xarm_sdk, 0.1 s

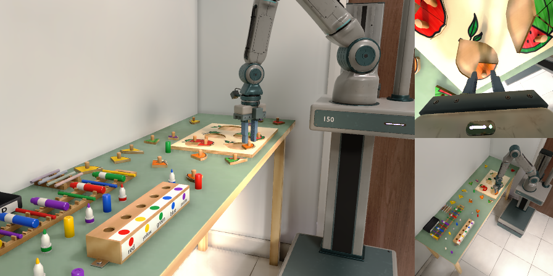R 233 -319 41, 0 0 -100, -88 47 0, 30. Base. Camera 1512 69 369, -89 -38 -24, -39 92 1
arm.set_servo_cartesian([232.5, -319.0, 40.9, -179.8, 0.0, -117.8])
arm.set_gripper_position(233)
base.move(0.0, 0.0, 0.0)

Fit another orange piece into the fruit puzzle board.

arm.set_servo_cartesian([253.4, -336.0, 64.9, -179.8, 0.0, -111.8])
base.move(0.1, 0.0, 0.0)
